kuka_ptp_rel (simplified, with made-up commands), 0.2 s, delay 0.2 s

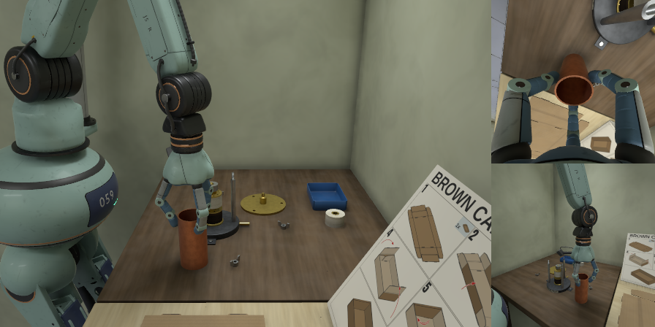R joints 22 28 127 5 21 -34, 351 -145 899, 0 0 -100, 99 14 0, 50, tips 0 -32 147, 30 17 147, -28 17 146. Torso joints 315. Camera 553 -808 1274, -13 93 -35, 99 14 0

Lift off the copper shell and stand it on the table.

GRIP(55.5)
SET_thumb({thumb_x 0.0, thumb_y -17.6, thumb_z 5.0})
SET_index({index_x 19.1, index_y 13.2, index_z 6.1})
SET_middle({middle_x -18.4, middle_y 11.0, middle_z 6.1})
